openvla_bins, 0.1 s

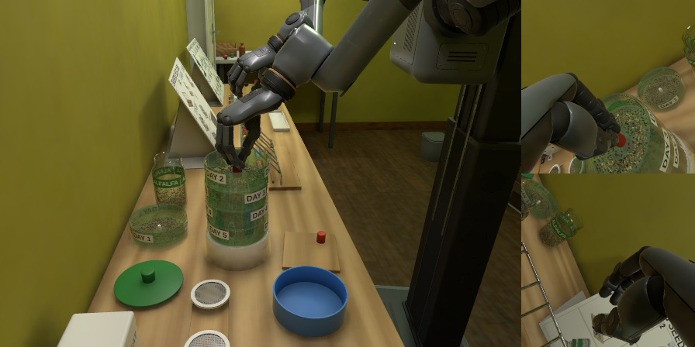R -42 -222 1039, -34 75 57, -83 6 -56, 23, tips 17 27 124, 25 66 125, 6 67 125, -14 67 121. L -43 -28 692, -7 93 36, 95 -5 30, 0, tips 16 -41 123, 24 -51 125, 6 -50 122, -13 -47 121. Base. Camera 1273, 1 -90 -43

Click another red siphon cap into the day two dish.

128 128 128 128 128 128 60 128 128 128 128 128 128 128 128 128 128 128 128 128 128 128 128 128 128 1 128 127 128 128 128 128 128 129 128 128 128 128 128 128 128
